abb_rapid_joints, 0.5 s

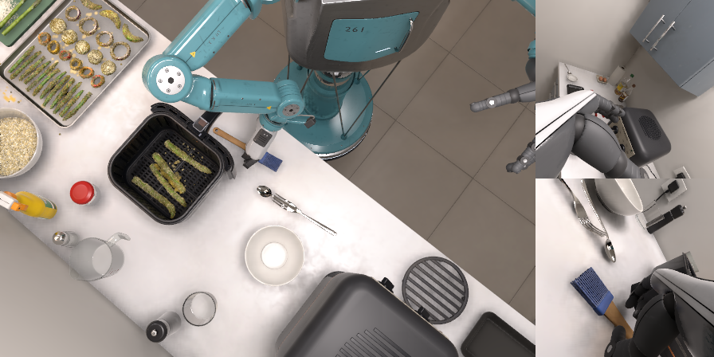R joints 91 54 -123 137 39 -101 123, 340 -307 15, -15 -21 -97, 81 -59 0, 19, tips 17 23 107, 17 71 108, 6 44 74. L joints 99 35 -41 118 60 -92 139, 484 81 520, 45 -86 -26, -82 -51 25, 96, tips 15 12 123, 21 -106 124, 4 -106 125. Torso joints 362. Camera 639 -305 1221, -18 2 -98, 10 99 0
T_ROB_R: MoveAbsJ [91.4,53.7,-122.6,136.5,39.1,-101.1,122.7], vmax, fine, tool0;
T_ROB_R: g_MoveTo 18.9;
T_ROB_R: Set_thumb [16.6,23.2,106.5];
T_ROB_R: Set_index [16.9,70.6,108.0];
T_ROB_R: Set_middle [6.1,43.8,74.4];
T_ROB_L: MoveAbsJ [98.5,35.0,-41.5,118.3,59.7,-91.9,139.2], vmax, fine, tool0;
T_ROB_L: g_MoveTo 96.0;
T_ROB_L: Set_thumb [15.1,11.9,123.1];
T_ROB_L: Set_index [21.2,-105.6,124.3];
T_ROB_L: Set_middle [4.1,-106.1,125.3];
Set_torso [362.1];

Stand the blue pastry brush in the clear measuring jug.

T_ROB_R: MoveAbsJ [90.5,55.3,-123.7,135.6,36.7,-99.4,122.0], vmax, fine, tool0;
T_ROB_R: g_MoveTo 18.8;
T_ROB_R: Set_index [16.7,70.0,108.1];
T_ROB_R: Set_middle [6.1,43.8,74.3];
